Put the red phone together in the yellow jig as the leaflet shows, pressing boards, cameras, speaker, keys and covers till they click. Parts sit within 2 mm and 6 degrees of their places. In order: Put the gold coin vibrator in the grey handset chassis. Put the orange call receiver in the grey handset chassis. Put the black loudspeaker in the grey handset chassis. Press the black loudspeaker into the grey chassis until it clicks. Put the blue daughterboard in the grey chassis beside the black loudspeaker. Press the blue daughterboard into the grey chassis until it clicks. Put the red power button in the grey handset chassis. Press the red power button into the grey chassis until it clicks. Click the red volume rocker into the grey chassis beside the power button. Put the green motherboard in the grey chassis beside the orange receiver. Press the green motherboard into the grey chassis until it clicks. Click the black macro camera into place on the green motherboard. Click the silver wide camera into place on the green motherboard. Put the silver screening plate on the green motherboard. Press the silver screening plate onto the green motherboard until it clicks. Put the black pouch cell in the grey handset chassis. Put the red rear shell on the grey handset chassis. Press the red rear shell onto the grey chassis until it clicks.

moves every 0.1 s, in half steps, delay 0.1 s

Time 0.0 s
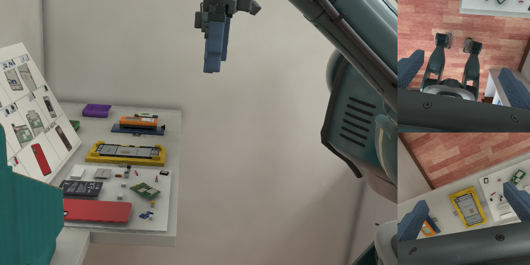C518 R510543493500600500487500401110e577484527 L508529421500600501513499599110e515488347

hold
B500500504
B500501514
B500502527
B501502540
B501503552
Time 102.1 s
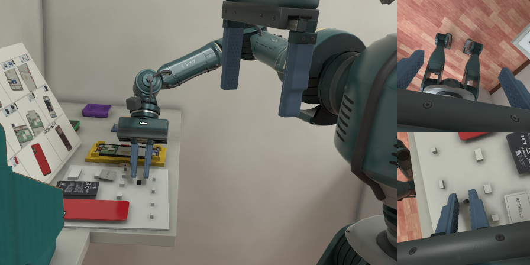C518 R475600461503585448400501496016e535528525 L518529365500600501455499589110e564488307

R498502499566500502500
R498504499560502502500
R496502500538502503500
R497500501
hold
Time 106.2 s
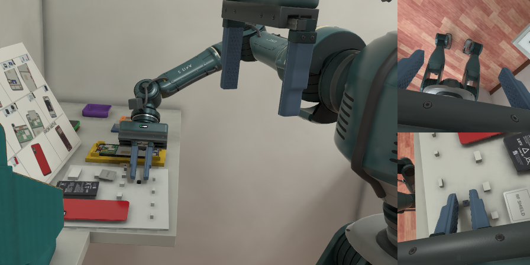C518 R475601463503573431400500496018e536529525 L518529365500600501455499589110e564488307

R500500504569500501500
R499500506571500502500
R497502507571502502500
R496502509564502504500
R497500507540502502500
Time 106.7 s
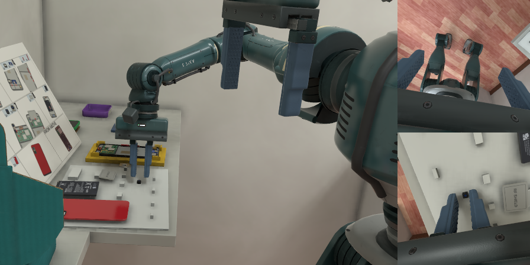C518 R475601464501599488400500495018e528529523 L518529365500600501454499589110e564488307

hold
R499500502
hold
R500502500
R500510500
R500518500
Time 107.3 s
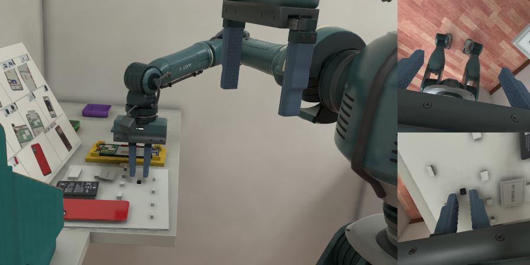C518 R474601465500600500400500496018e523532521 L518529365500600501455499589110e564488307

R501520498
R501514498
R500506500
hold
hold
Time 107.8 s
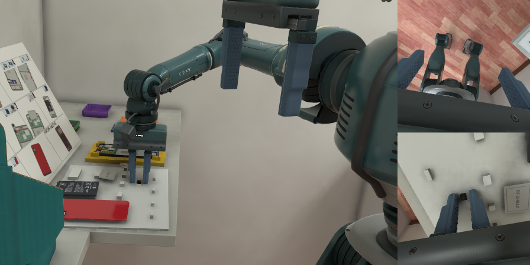C518 R474605465500600499400500496018e523533520 L518529365500600501454499589110e564488307

R500500500500502500490
hold
hold
hold
R499488502500498500497
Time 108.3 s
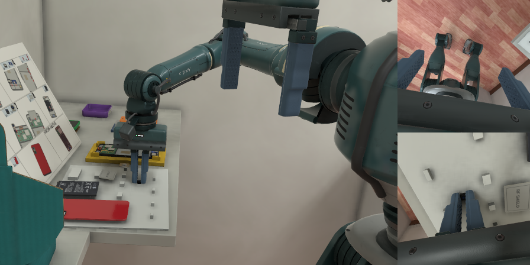C518 R474605465500600499400500497008e523533520 L518529365500600501454499589110e564488307

R497466507
R482454527
R462458558
R443474587
R432488603
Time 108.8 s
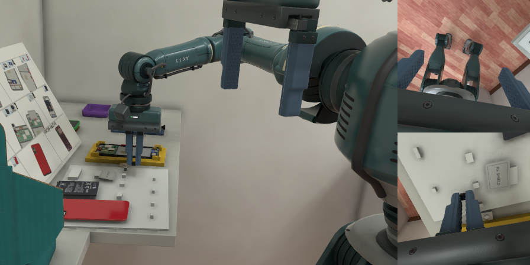C518 R469596474500600499400500496008e525531521 L518529364500600501454499589110e564488307

R431500605
R438506598
R452514575
R469524547
R483524523
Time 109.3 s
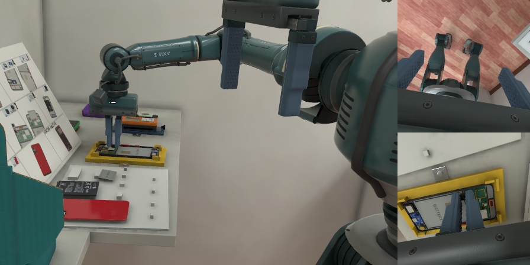C518 R452597498500600499400500496008e524532521 L518529365500600501454499589110e564488307

R494514508
hold
hold
hold
R500506500
R500514500
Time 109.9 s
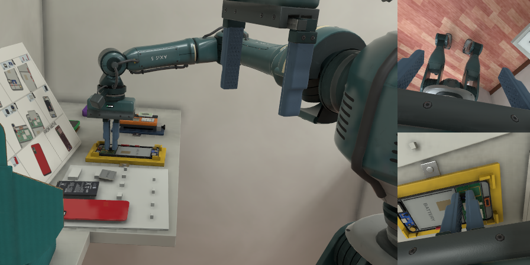C518 R451600499500600499400500496008e523533520 L518529365500600501454499589110e564488307

R500516500
R500514500
R500518500
R500520500
R500520500
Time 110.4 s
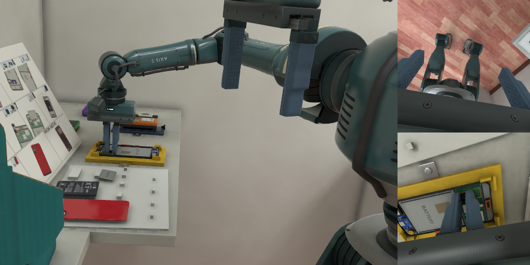C518 R451601499499600499400499496008e522533520 L518529364500600501455499589110e564488307

hold
R500510500
R502502501
R500500500
hold
hold
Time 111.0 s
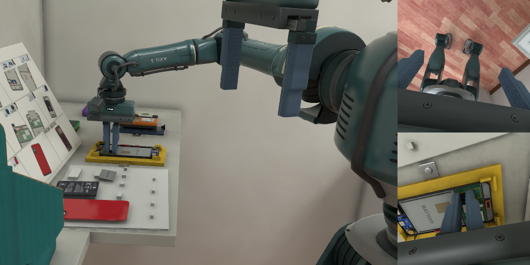C518 R451601499500600499400500496008e522533520 L517529365500600501454499589110e564488307

hold
R500500500500500500506
hold
hold
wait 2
R500492500
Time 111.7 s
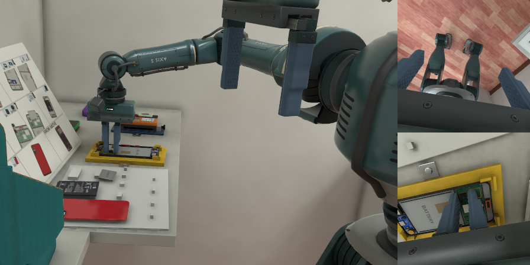C518 R451601499500600499400500496014e522533520 L518529365500600501454499589110e564488307

R500484500
R500486500
hold
hold
hold
R503488484499514502539
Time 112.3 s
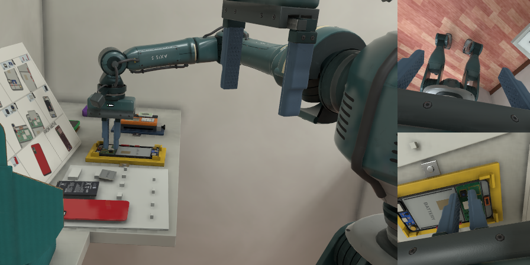C518 R451599499500600499400500496014e523532520 L518529365500600501454499589110e564488307

R506478466499532502500
R508480451498556504500
R507490442498576506500
R509496443498586506500
R509498443495588507500
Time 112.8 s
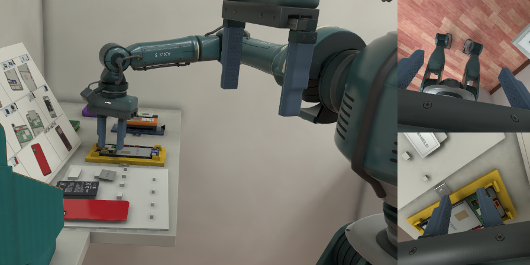C518 R453595490497600499406497534042e523532520 L518529365500600501454499589110e564488307

R510500446493588506500
R510502447493588506500
R508506445493588506500
R507512442491584505500
R505522454491566505500
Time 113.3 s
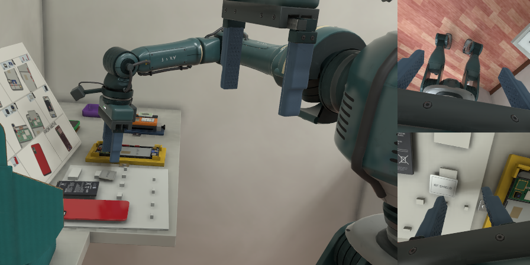C518 R456596475490600499460497592053e522533520 L518529365500600501454499589110e564488307

R501530472494546504500
R501522487497524501500
R500508496
hold
R500500500
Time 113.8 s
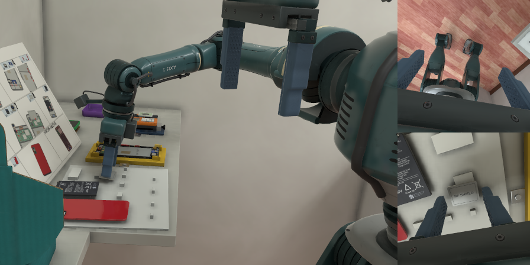C518 R456601468488599499496501600053e519536518 L518529365500600501455499589110e564488307

R500502500
R499512502
R497520501
R498514499
R500504500
hold
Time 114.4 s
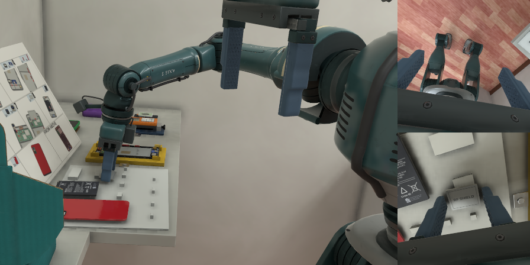C518 R456603468488599499496501600053e518536518 L517529365500600501454499589110e564488307

hold
R500500500500500500497
hold
hold
R500500500500500500497
hold
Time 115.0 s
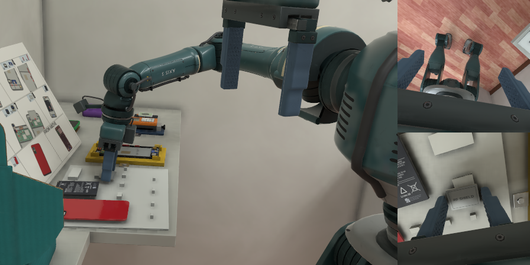C518 R456603468488599499496501600047e518536518 L518529365500600501454499589110e564488307

R500500500500500500497
hold
R500500500500500500497
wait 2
R497498501
R490486502501500494500
R481476505501500487500
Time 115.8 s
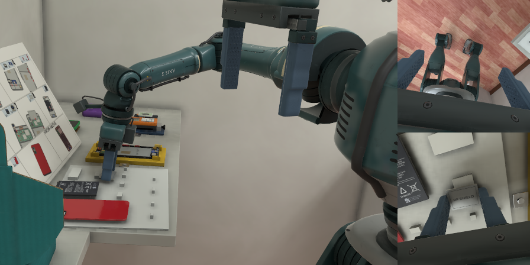C518 R456603468488599499496501600043e518536518 L518529365500600501454499589110e564488307

R473490508500500485497
R471508507500500485500
R482512505502500490500
R495504502502500496500
hold
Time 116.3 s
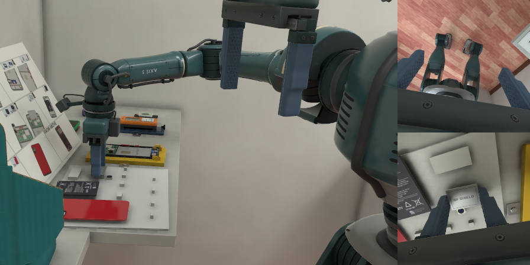C518 R450602470500600499496501600043e512541513 L517529365500600501454499589110e564488307

hold
hold
hold
R500506500
R500510500
hold
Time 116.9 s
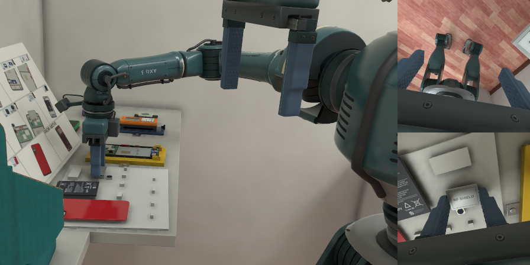C518 R450602470499600500496500600043e512541513 L518529365500600501454499589110e564488307

hold
hold
R500500500500500500507
hold
hold
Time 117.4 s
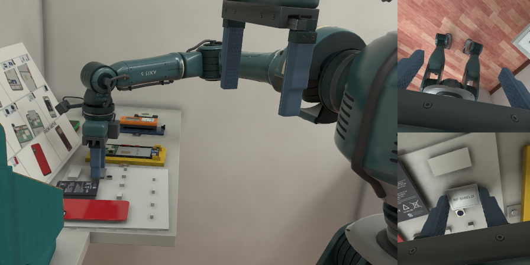C518 R450603470500600500496500600049e512541513 L518529365500600501454499589110e564488307

hold
R508494497500496500500
R521482492500492500500
R533480490500486500500
R540492489500482500500
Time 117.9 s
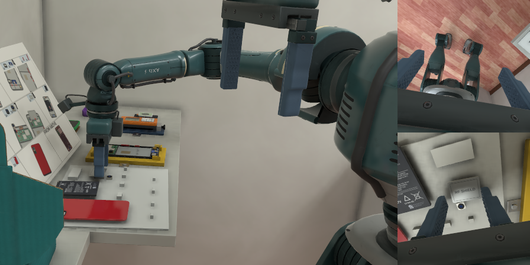C518 R453601469499600500492500600050e513540514 L517529365500600501454499589110e564488307

R533504490500486500500
R515504496
hold
hold
R500500500500498500472
hold
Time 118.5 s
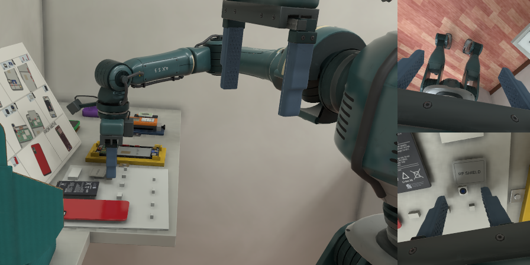C518 R458601467499600500484500599050e516538516 L518529365500600501454499589110e564488307

hold
hold
hold
hold
R500506500
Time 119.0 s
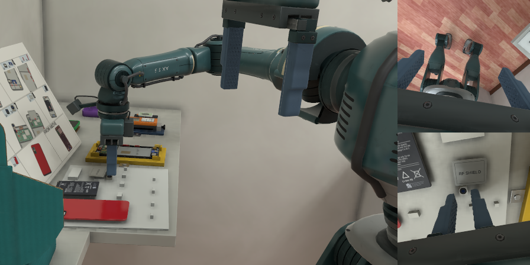C518 R458601467499600500483500599022e516538516 L518529365500600501454499589110e564488307

R500514500
R500520500
R500516500
R500510500
hold
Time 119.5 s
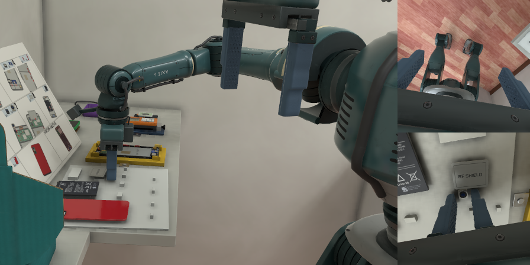C518 R458604467499600500483500599022e515539516 L518529365500600501454499589110e564488307

hold
hold
R500500500500500500487
hold
hold
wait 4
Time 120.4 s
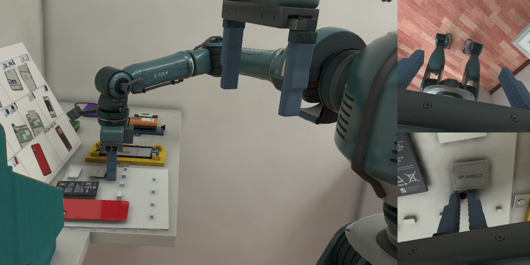C518 R458605467499600500483500599012e515539516 L518529365500600501454499589110e564488307

hold
R500490500500500500497
R499470502498502499497
R493458521498504499497
R484458552500506500497
R477470579500508500497
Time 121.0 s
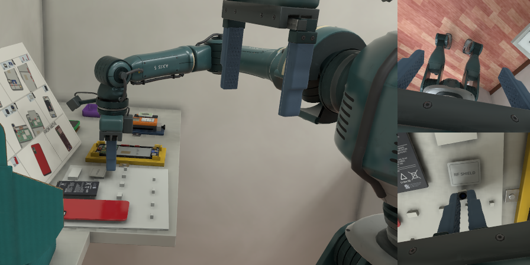C518 R457598471500600499485501599012e516538516 L518529364500600501454499589110e564488307

R469484598500510500497
R469498602500512500497
R471506592500510500497
R479514569502506501497
R488524543502504501497
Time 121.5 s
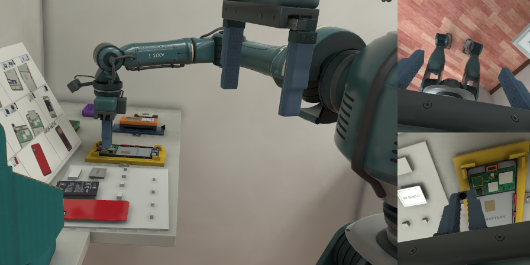C518 R449596495500600499494501600012e520534519 L518529365500600501454499589110e564488307

R494522519502502501497
R498512506500500500497
R499502502500500500497
R500500500500500500497
R500500500500500500497
R500504500500500500497
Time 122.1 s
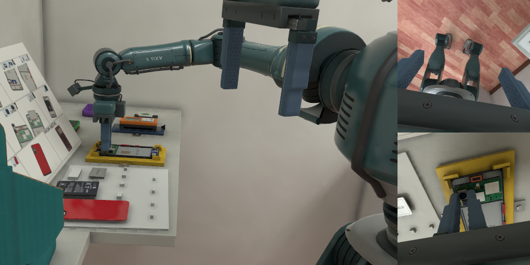C518 R448600499500600499495501600012e520534519 L518529365500600501454499589110e564488307

R500510500500500500497
R501514498500500500497
R501514498500500500497
R500512500500500500505
R500518500
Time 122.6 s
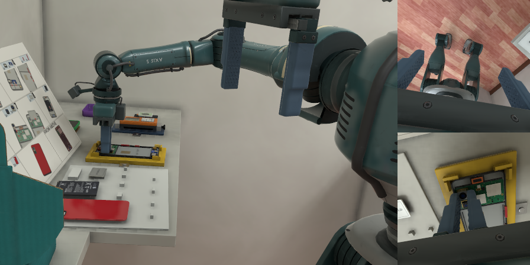C518 R448601499499600499495501600012e520535519 L518529364500600501454499589110e564488307

R500522500501500498500
R500526500
R500528500
hold
R501520498
R501506498
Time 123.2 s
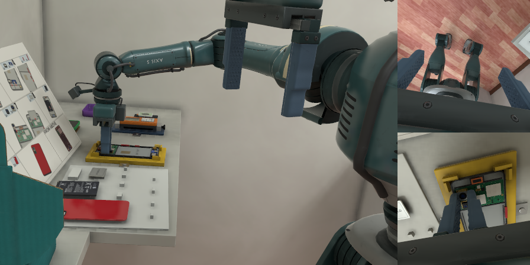C518 R448602499499600500495500600012e520535519 L518529364499600501455499589110e564488307

R501500498
R501498498
hold
hold
hold
R500500500500500500510
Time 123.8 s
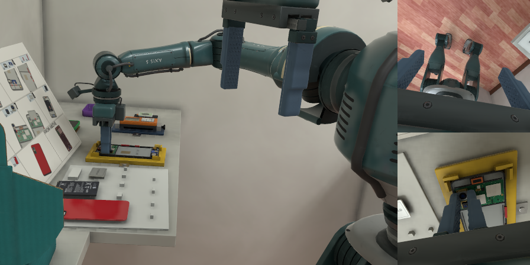C518 R448601499500600500495500600012e520535519 L518529365500600501454499589110e564488307

R500500500500500500506
hold
hold
R500494500
R500486500
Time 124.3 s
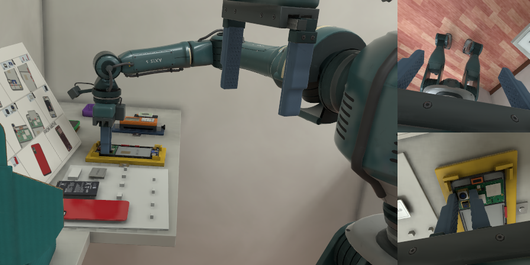C518 R448601499500600500495500600018e520535519 L518529365500600501454499589110e564488307

R500484500
hold
hold
hold
R500488485500486500525
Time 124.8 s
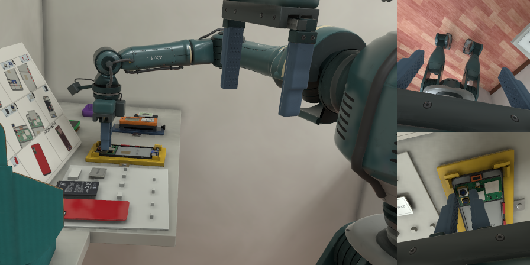C518 R448599499500600500495500600018e520534519 L518529365500600501455499589110e564488307

R501478468500468500500
R503480453500444500500
R503490447500424500500
R503496447500416500500
R502498449500414500500
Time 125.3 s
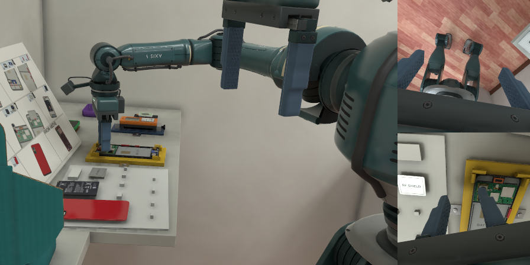C518 R449595490499600500457500591043e519535518 L518529365500600501454499589110e564488307

R502500451500414500500
R502502451500414500500
R502506449500412500500
R504512450500416500500
R503522458500434500500
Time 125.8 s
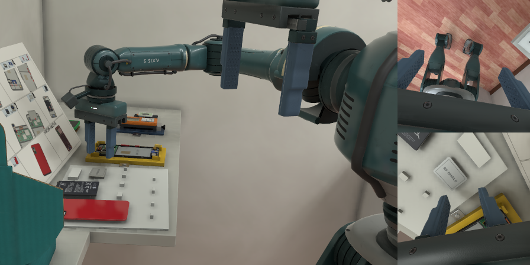C518 R449595476499600500405499532043e514539515 L518529365500600501454499589110e564488307

R503530473500456500500e487508490
R501522487498476499500e493500495
hold
R500502500500500500500
hold
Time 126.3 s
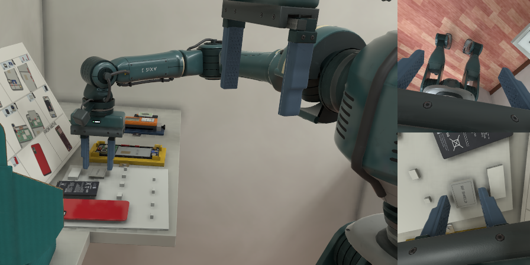C518 R450600470500600499400500495043e512541513 L518529365500600501455499589110e564488307

R500502500
R500508500
R500516500
R499514502
hold
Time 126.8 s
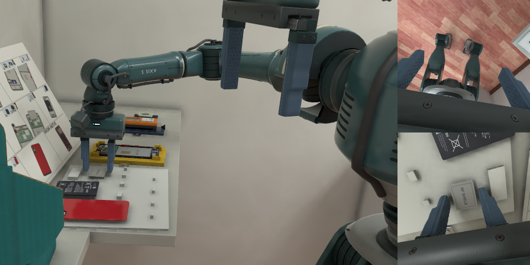C518 R450602470500600499400500496043e512541513 L518529365500600501454499589110e564488307

R500500500
hold
R500500500500502500497
hold
R500500500500500500497
hold
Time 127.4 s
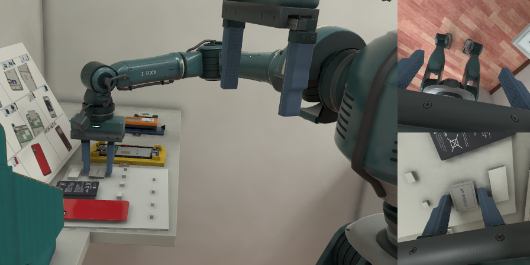C518 R450603470500600499400500496040e512541513 L518529365500600501454499589110e564488307

R500500500500500500497
hold
R500500500500500500497
hold
R500496500
R499480506
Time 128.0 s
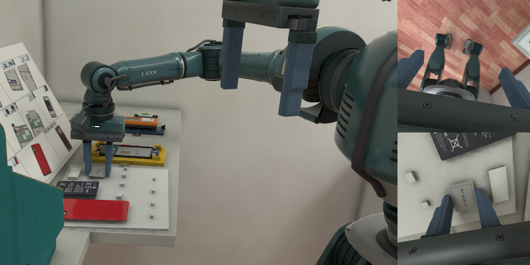C518 R450603470500600500400500496033e512541513 L518529365500600501454499589110e564488307

R499462517500500500497
R499462548
R498472580
R498486606
R498496617
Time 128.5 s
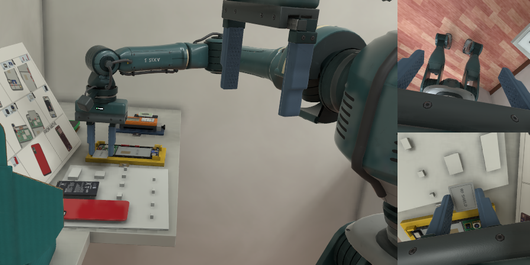C518 R449595482500600499400500496033e516537516 L518529365500600501455499589110e564488307

R498506610
R497512592
R499520563
R498526534
R500520515
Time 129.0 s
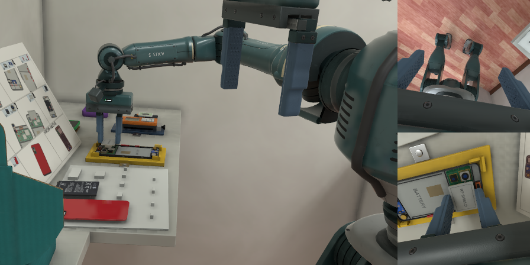C518 R449598506500600499400500496033e522532520 L518529365500600501454499589110e564488307

hold
hold
hold
R501506498
R501510498
R500508500
